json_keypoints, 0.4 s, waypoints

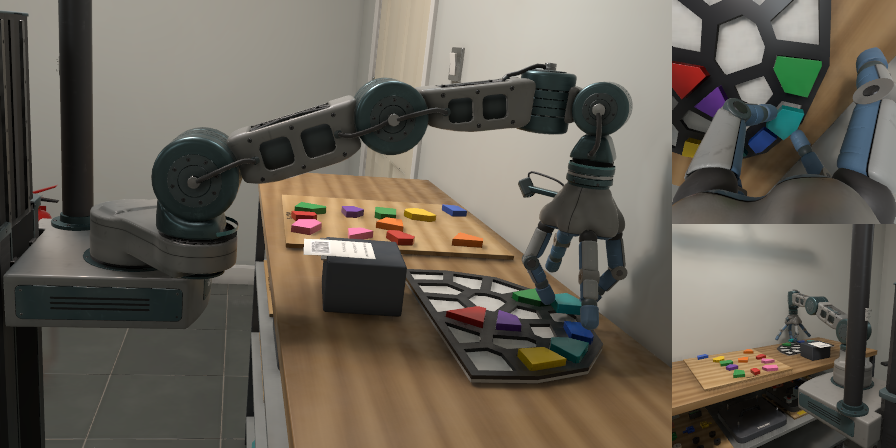R 676 -220 46, 0 0 -100, 96 -27 0, 33, tips 0 -25 158, 113 0 146, 0 27 157, -118 0 144. Base. Camera 187 -1038 359, 17 95 -26, 98 -15 9
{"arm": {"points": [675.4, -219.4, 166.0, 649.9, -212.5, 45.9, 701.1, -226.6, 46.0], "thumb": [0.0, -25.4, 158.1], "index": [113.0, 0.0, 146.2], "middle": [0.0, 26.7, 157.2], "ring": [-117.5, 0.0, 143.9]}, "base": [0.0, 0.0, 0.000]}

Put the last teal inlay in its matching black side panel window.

{"arm": {"points": [675.5, -219.8, 154.6, 656.8, -215.0, 34.6, 694.2, -224.9, 34.7], "thumb": [0.0, -22.8, 157.3], "index": [112.9, 0.0, 146.3], "middle": [0.0, 22.3, 155.5], "ring": [-117.3, 0.0, 143.1]}, "base": [0.1, 0.0, 0.000]}
